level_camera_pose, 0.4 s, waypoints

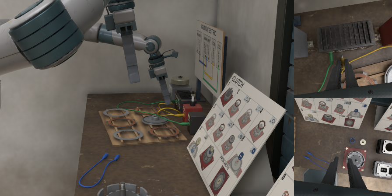R -31 233 1051, 17 99 2, 10 0 -99, 28. L 95 515 1825, 28 96 2, 10 0 -99, 10. Base. Camera 561, 0 26 96, 100 -1 0
R492558513517599502510500401028 L524629706528596502510500401010 B500500500

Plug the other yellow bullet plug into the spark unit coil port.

L527629707528596502510500401000
